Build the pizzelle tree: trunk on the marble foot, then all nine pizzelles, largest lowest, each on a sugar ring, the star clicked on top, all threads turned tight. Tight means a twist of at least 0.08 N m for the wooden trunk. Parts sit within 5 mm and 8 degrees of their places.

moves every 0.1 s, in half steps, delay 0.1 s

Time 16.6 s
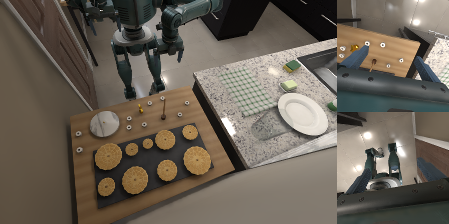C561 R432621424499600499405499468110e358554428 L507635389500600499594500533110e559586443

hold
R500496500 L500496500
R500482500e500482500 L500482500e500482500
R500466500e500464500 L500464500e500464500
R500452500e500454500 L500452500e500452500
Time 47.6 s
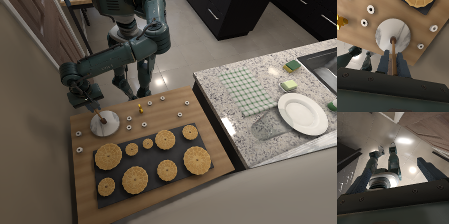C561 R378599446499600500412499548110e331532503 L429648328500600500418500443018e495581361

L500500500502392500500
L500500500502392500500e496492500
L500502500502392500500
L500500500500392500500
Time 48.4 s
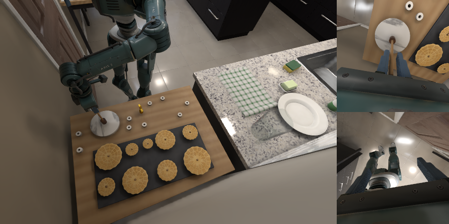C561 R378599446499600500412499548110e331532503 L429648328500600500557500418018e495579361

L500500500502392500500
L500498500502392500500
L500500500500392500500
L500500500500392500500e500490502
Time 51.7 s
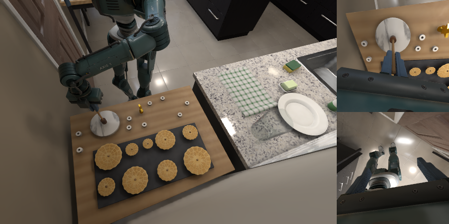C561 R378599446499600500412499548110e331532503 L429648328500600500600500491007e494577362

L502504500498608500500e504506500
L504504502498610500500
L504504500498608500500
L504506500498608500500e506504501
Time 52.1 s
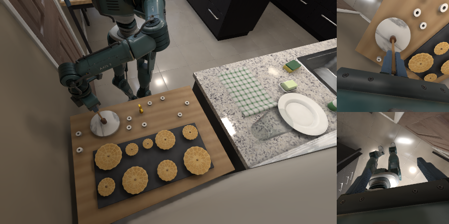C561 R378599446499600500412499548110e331533503 L429648328500600500564500423007e494579361

L504506500498610500500
L504506498498608500500
L504506498498608500500e504504500
L504506496500608500500
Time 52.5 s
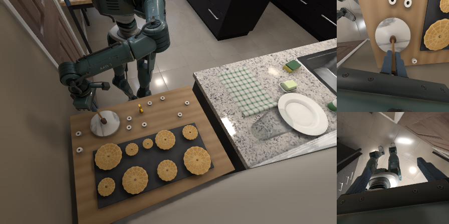C561 R378599446499600500413499548110e331532503 L429648328500600500491500400007e495580361

L504506496500608500500
L504506498498608500500e506506501
L506506499498610500500
L504506496498610500500
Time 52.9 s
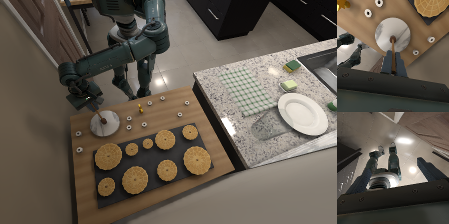C561 R378599446499600500412499548110e331532503 L429648328500600500424500435007e495581361

L504506496500610500500e502504500
L504506496498608500500
L504506496498608500500
L504506496498608500500e504502500
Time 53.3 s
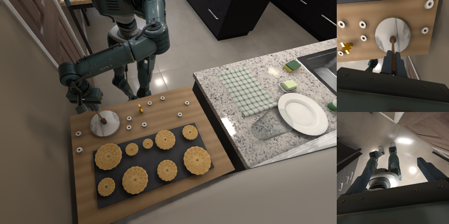C561 R378599446499600500412499548110e331533503 L429648328501600500400501509007e495581361

L504504496500608500500
L504504496500600500500
L504504498500566500500
hold
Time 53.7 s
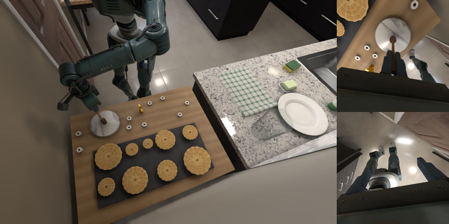C561 R378599446499600500413499548110e331532503 L429648328500600500434500575007e495582361

L502504498500504500500
hold
L502504498500498500511
hold
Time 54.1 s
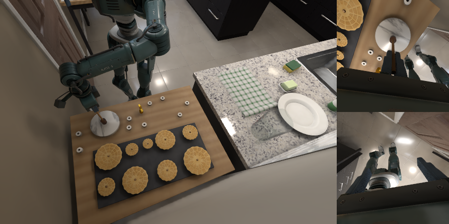C561 R378599446499600500412499548110e331532503 L429648328500600500443500582007e495583361

hold
hold
L500498500500494500530
L500500500500458500500
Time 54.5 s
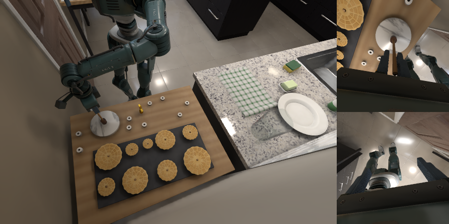C561 R378599446499600500412499548110e331532503 L429649328501600500442500582022e496583361

L500500500502418500500e498496500
L500500500502398500500
L498498500500396500500e502492502
L500500500500394500500
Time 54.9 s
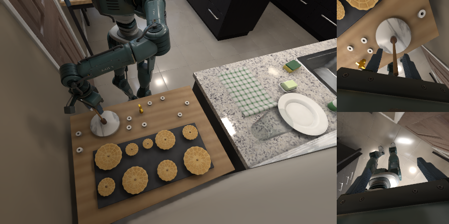C561 R378599446499600500412499548110e331532503 L429649328500600500407500538048e495582361

L500500500502394500500
L500500500502394500500e498496500
L498500504502400500500
L486500519500438500500
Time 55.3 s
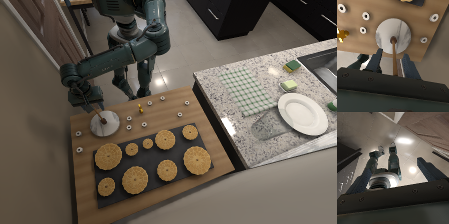C561 R378599446499600500412499548110e332533503 L429649328500600500407500464048e495582361

L478498534498474498500
L479490532493492493500
L484482520485490484500e474470501
L489502509480488480500
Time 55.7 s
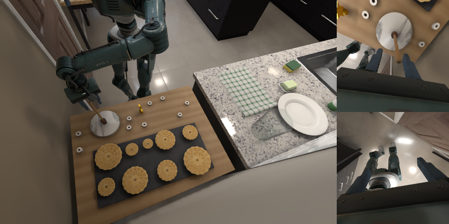C561 R378599446499600500412499548110e331533503 L426647334504600496417501444048e494580361

L490528501478486478500
L496546498478484476500
L499548494477484473500
L501548492477484473500
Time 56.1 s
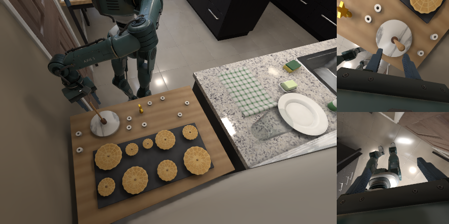C561 R378599446499600500413499548110e331532503 L424653334521596482424505435048e484578361

L503546492476484475500
L505546492476484475500
L507546491476486475500
L507546491476486475500
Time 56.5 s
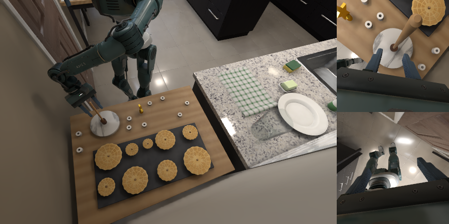C561 R378599446499600500412499548110e331532503 L425663332541586469433506426048e471584363

L509544491476484475500
L511542489476484475500
L513540487476486477500
L515530489480488480500
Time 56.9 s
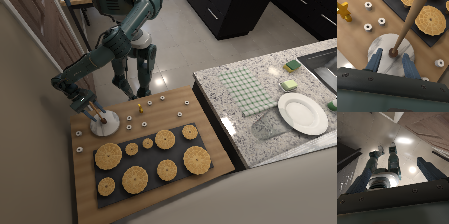C561 R378599446499600500412499548110e331532503 L427672329559571461442503418048e458593367

L515520491485490484500
L511510495491494491500
hold
hold
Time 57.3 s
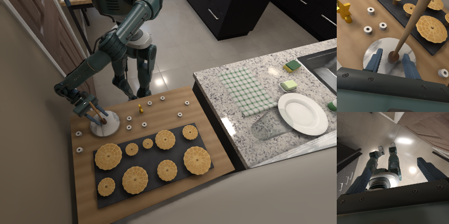C561 R378599446499600500412499548110e331532503 L429675328568561459448500415048e451600371

hold
L503508494
L505514488
L505516490
L502512496500500500460
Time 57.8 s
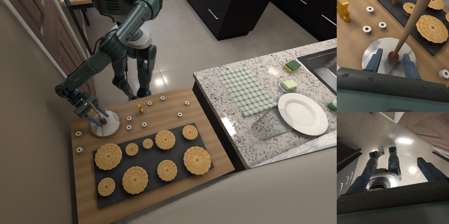C561 R378599446499600500412499548110e331532503 L430677327567561459448500415048e451602371

L500508500500500500460
L500504500500502500460
L500502500500502500461
hold
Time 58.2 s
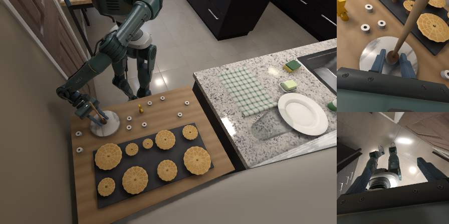C561 R378599446499600500412499548110e331532503 L430679327567561458447500415030e451603372

hold
hold
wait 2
L500500498500514500500
L498500498500530500500
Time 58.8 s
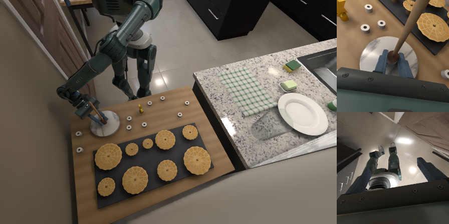C561 R378599446499600500412499548110e331532503 L430679327567561458447500415024e451603372

L498500496500538500500e543486476
L498500496500538500500
L498500496500536500500
L498500496500536500500e542492484
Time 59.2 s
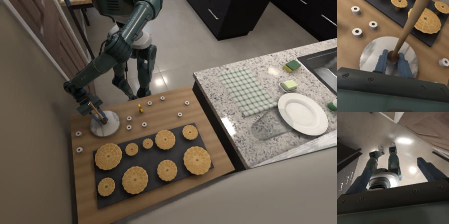C561 R378599446499600500412499548110e331533503 L430679326555561443428500430024e458600368

L498500496500538500500e552502483
L498500496500538500500
L500500496500536500500e541496488
L500500496500536500500e543500490
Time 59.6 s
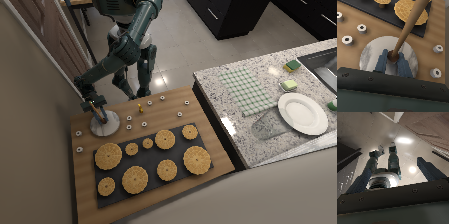C561 R378599446499600500412499548110e332533503 L429679326537562431412500453024e467598364

L500500496498536500500e549502491
L500500496498536500500
L500500496500538498500e551498493
L500500496500538498500e557504496
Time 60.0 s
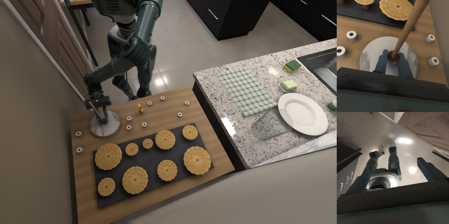C561 R378599446499600500412499548110e331532503 L428679326517562423402500478024e477598362

L500500496500536498500e561506498
L502500496500536498500e560504500
L502500496498536498500
L502500496498538498500e554498503
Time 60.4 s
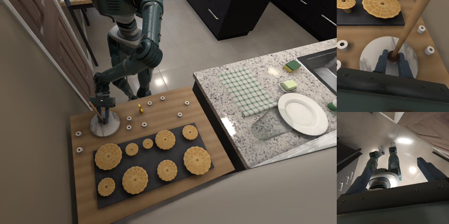C561 R378599446499600500412499548110e331532503 L428679326496562422400500505024e489599362

L502500496498536498500e558500506
L502500496500536498500
L502500496500538498500e553498509
L502500496498538500500e553502511
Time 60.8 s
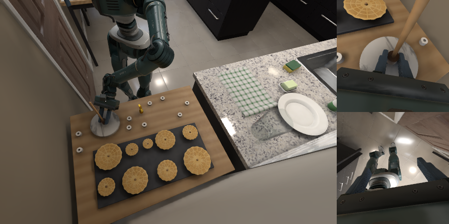C561 R378599446499600500412499548110e331532503 L427679326475562426405500532024e500598363

L502500498498532500500
L502500498500522498500
L502500498500512498500
hold
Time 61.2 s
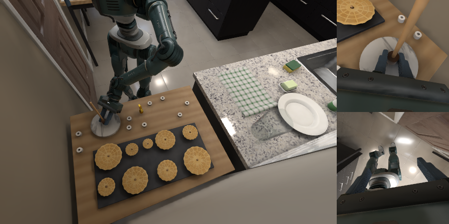C561 R378599446499600500412499548110e331533503 L427679326459562433414500552025e508598364

hold
L502500498500500500513
hold
hold
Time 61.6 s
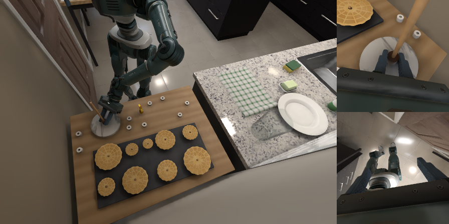C561 R378599446499600500412499548110e331533503 L427679326458562433415500553025e508597364

hold
L502500504
L512494519
L520486538500500500504
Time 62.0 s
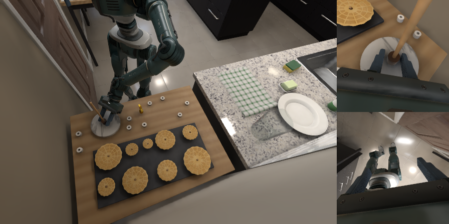C561 R378599446499600500412499548110e331533503 L427679326458562433415500553038e509597365

L509472547500496500500
L486460543500492500500
L454448536500486500500
L431444527500482498500
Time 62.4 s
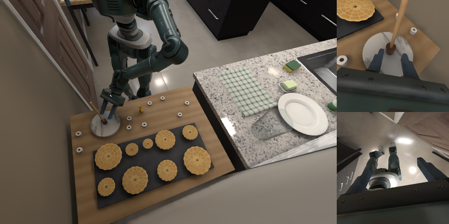C561 R378599446499600500412499548110e332533503 L429673335460562432414500551042e512596365

L415454505502480498500
L410468479502478500500
L414490451502478500500
L424506432502480500500
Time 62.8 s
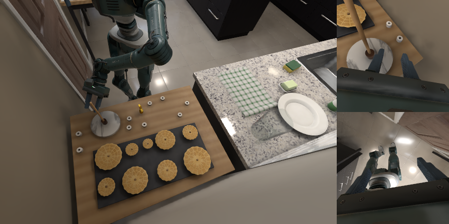C561 R378599446499600500412499548110e332533503 L413664336470562428408500538042e494594361

L440520418502480500500
L453528409502480500500
L471534405500480500500
L486538402500480502500
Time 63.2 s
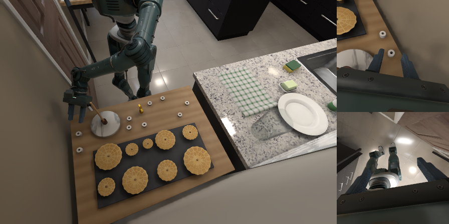C561 R378599446499600500412499548110e332533503 L399667320482564425403500524042e476598362

L510542403500480500500
L528542406500480500500
L540534424500484500500
L542524446500488500500
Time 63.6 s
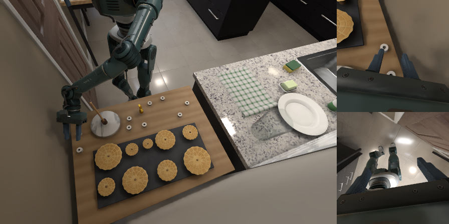C561 R378599446499600500412499548110e332533503 L399675300494564424400500509042e465606367

L529512473
L513504491
hold
L502500498
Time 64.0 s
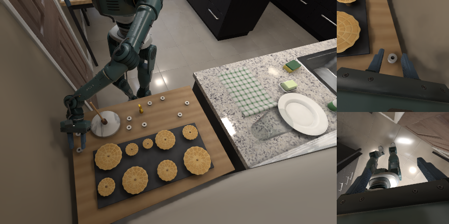C561 R378599446499600500412499548110e332533503 L405679293498565424400500503042e464609368

hold
hold
L495508493
L491514487
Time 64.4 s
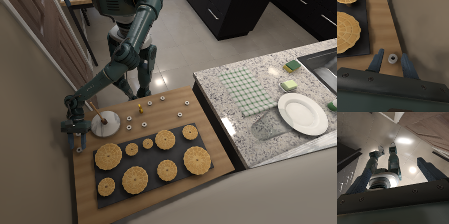C561 R378599446499600500412499548110e331533503 L405679292498564423400500503042e464609368

L493522491
L498524496
L500524502
L500516500500500500479
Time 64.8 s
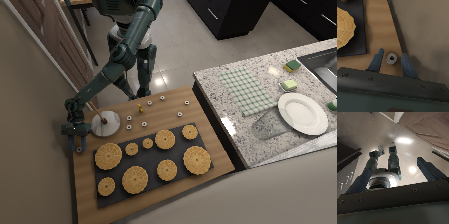C561 R378599446499600500412499548110e331533503 L404683291498564424400500503042e460612371

L500510500
L500506500
hold
hold
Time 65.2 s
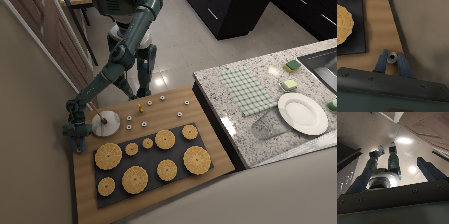C561 R378599446499600500412499548110e331533503 L404685291498564424400500503024e458614372

hold
L500502500500500500496
L500486504
L499460508e526464479
L502432522e540442464
L503418547
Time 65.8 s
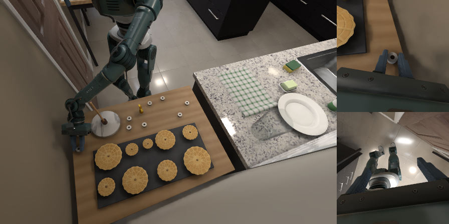C561 R378599446499600500412499548110e331532503 L404682292498564423400500503024e461611370

L505414567
L507414573
L508416575
L510416575
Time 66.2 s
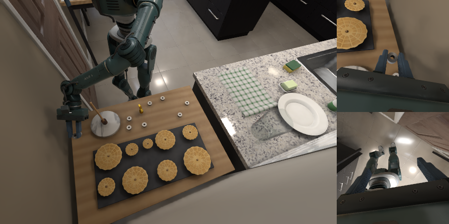C561 R378599446499600500412499548110e331532503 L405664304497564423400500504024e472598363

L514416576
L518416576
L525418575e532450497
L533418574e532450499
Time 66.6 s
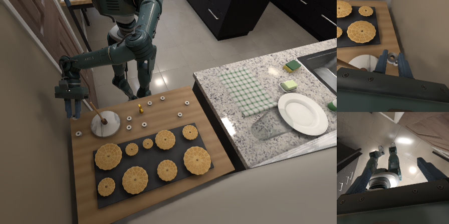C561 R378599446499600500412499548110e331532503 L408647320497564423400500504024e481588361

L546424563e548454501
L565432551
L574448528
L570476501
